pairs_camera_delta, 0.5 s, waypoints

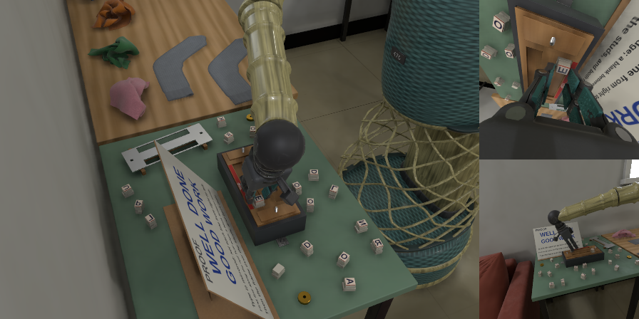R 36 63 972, -13 38 92, -93 26 -25, 26. Camera 822, -2 -71 -70

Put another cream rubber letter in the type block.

position x=+0 y=-14 z=-14 rotation rx=+0.1 ry=-2.0 rz=-4.2 grip=-1
